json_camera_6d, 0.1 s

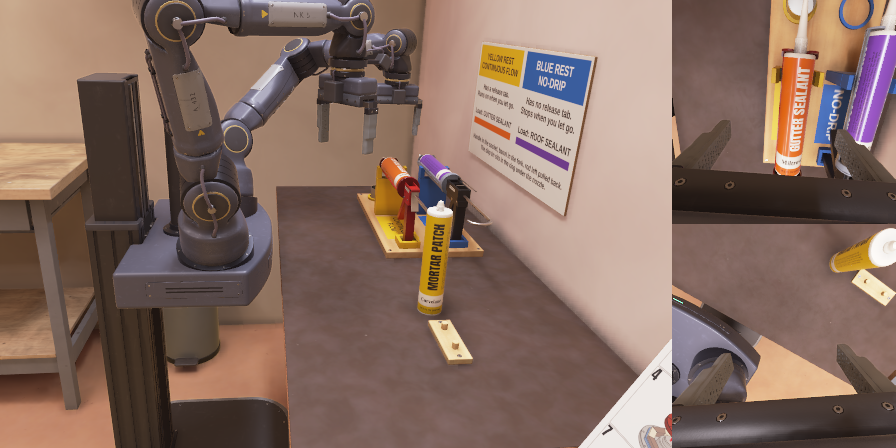R 17 -157 1039, -4 93 36, 69 28 -67, 110. L 152 -252 1465, -5 92 39, 99 0 12, 110. Base. Camera 559, 4 -93 -36
{"right": {"position": [0.017, -0.157, 1.039], "rotation": [0.726, -0.223, 0.650, 0.687, 0.285, -0.669], "gripper": 0.110}, "left": {"position": [0.152, -0.252, 1.465], "rotation": [-0.115, -0.389, 0.914, 0.992, -0.003, 0.124], "gripper": 0.110}, "base": [0.000, 0.000, 0.000]}

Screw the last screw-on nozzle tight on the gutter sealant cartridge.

{"right": {"position": [0.017, -0.157, 1.039], "rotation": [0.726, -0.223, 0.650, 0.687, 0.284, -0.669], "gripper": 0.110}, "left": {"position": [0.148, -0.270, 1.456], "rotation": [-0.125, -0.367, 0.922, 0.991, -0.010, 0.131], "gripper": 0.110}, "base": [0.000, 0.000, 0.000]}
